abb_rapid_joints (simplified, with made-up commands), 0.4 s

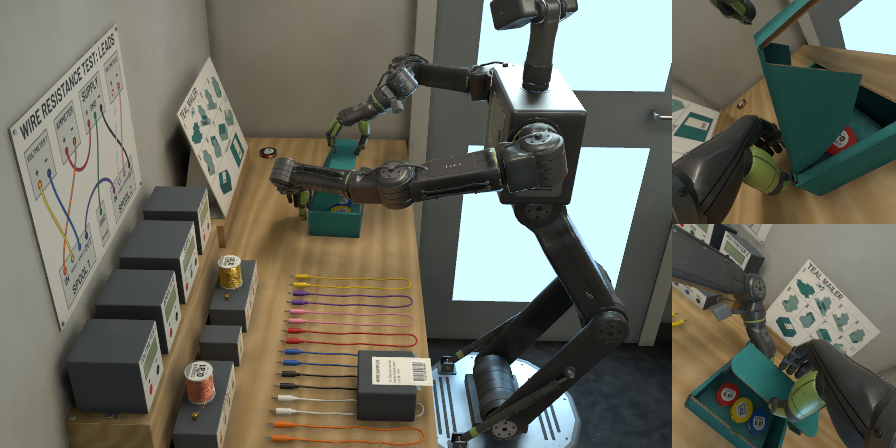R joints 81 41 -72 129 44 -93 74, 465 -103 212, 19 2 -98, 98 10 19, 44, tips 15 17 124, 21 76 125, 4 76 125, -13 77 122, -28 79 109. L joints 75 -1 -77 29 115 -70 -75, 575 -62 48, -7 -13 -99, 7 99 -13, 34, tips 15 -23 124, 21 -72 125, 4 -72 125, -13 -72 122, -28 -74 109. Torso joints 450. Base. Camera 449 1630 1051, 2 -85 -53, -100 -3 0
T_ROB_R: MoveAbsJ [80.6,40.8,-71.6,128.9,44.5,-93.3,73.9], v10, fine, tool0;
T_ROB_R: g_MoveTo 44.5;
T_ROB_R: Set_thumb [14.5,16.9,124.5];
T_ROB_R: Set_index [21.0,76.2,125.4];
T_ROB_R: Set_middle [3.8,76.5,125.3];
T_ROB_R: Set_ring [-12.5,76.8,121.7];
T_ROB_R: Set_little [-27.5,79.0,108.9];
T_ROB_L: MoveAbsJ [74.8,-1.1,-76.8,29.2,115.2,-69.9,-74.5], v10, fine, tool0;
T_ROB_L: g_MoveTo 33.8;
T_ROB_L: Set_thumb [14.6,-22.8,124.4];
T_ROB_L: Set_index [21.1,-71.5,125.1];
T_ROB_L: Set_middle [3.5,-71.6,124.8];
T_ROB_L: Set_ring [-12.7,-72.2,121.7];
T_ROB_L: Set_little [-27.7,-74.1,109.0];
Set_torso [449.8];
Set_base [0.0,0.0,0.0];

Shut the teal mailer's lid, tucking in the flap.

T_ROB_R: MoveAbsJ [78.9,40.7,-72.4,126.2,42.0,-90.6,72.6], v50, fine, tool0;
T_ROB_R: g_MoveTo 43.3;
T_ROB_R: Set_thumb [15.1,17.9,124.4];
T_ROB_R: Set_index [21.0,76.9,125.4];
T_ROB_R: Set_middle [3.7,75.9,125.5];
T_ROB_R: Set_ring [-12.6,77.2,121.7];
T_ROB_R: Set_little [-27.7,79.3,108.9];
T_ROB_L: MoveAbsJ [74.8,-1.2,-76.8,29.1,115.2,-70.0,-74.6], v10, fine, tool0;
T_ROB_L: g_MoveTo 33.7;
T_ROB_L: Set_thumb [14.4,-22.9,124.4];
T_ROB_L: Set_index [21.1,-71.5,125.0];
T_ROB_L: Set_middle [3.5,-70.9,125.3];
T_ROB_L: Set_ring [-12.1,-71.7,121.1];
T_ROB_L: Set_little [-27.6,-74.6,109.5];
Set_base [0.0,0.1,0.0];
